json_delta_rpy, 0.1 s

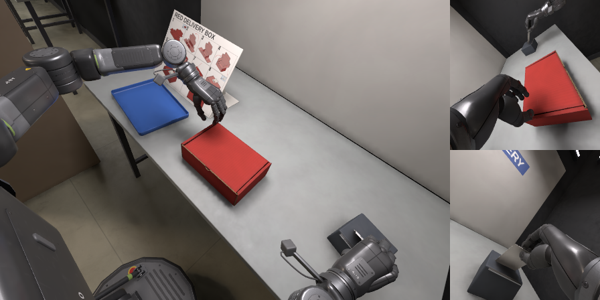R 542 -337 154, 77 -21 -61, 59 -16 80, 0, tips 15 44 123, 20 54 125, 4 56 124, -12 50 121, -27 53 109. L 549 211 139, 6 -20 -98, -29 93 -21, 29, tips 15 -24 124, 21 -69 125, 4 -69 125, -13 -70 121, -28 -72 110. Base. Camera 176 -159 635, 50 38 -78, 71 -70 11

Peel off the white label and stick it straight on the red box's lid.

{"right": {"position": {"x": -2.6, "y": 14.1, "z": 8.1}, "rotation": {"roll": -0.6, "pitch": -0.8, "yaw": 0.5}}}
